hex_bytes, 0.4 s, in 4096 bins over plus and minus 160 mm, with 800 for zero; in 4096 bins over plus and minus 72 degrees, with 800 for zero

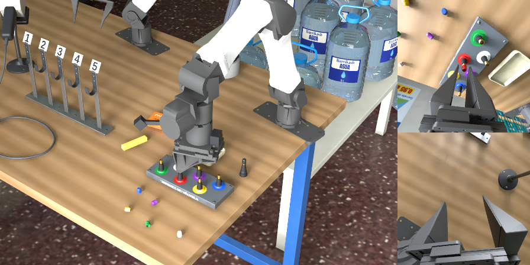R -320 904 1752, -21 84 -50, -97 -25 -1, 75. L -37 967 1170, 0 100 1, 30 -1 96, 20. Camera 1887, 0 60 80, 100 -1 0

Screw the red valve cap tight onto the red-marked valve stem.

8008008008008008000008018067FF7FC8007F9E82
